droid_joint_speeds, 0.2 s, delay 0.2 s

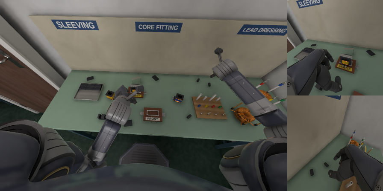R joints 63 68 -83 92 20 -85 112, 577 -426 962, 45 -1 -89, 20 -97 11, 21, tips 15 22 125, 16 72 126, 6 43 74, -10 40 66, -21 39 60. L joints -33 -1 -5 133 -35 -92 73, 402 92 952, 38 -32 -87, -75 -65 -9, 32, tips 15 -15 110, 15 -79 110, 6 -44 74, -10 -40 66, -21 -39 60. Torso joints 577. Base. Head 4 57. Camera 103 3 1424, 54 4 -84, 7 -100 0

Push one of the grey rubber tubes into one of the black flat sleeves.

[-0.23, -0.30, 0.05, -0.70, -0.34, 0.29, 0.66, 0.87, 0.000, 0.013, 0.005, 0.000, 0.021, 0.005, 0.000, 0.000, 0.002, 0.000, -0.004, 0.002, 0.000, 0.000, 0.005, -0.10, -0.90, 0.02, 0.19, 0.15, 0.49, -0.25, 0.70, 0.001, -0.003, -0.013, 0.002, 0.000, -0.009, -0.002, 0.000, 0.004, 0.000, 0.006, -0.001, -0.006, 0.000, -0.001, -0.005, 0.000, 0.000, 0.00, 0.00, 0.00]
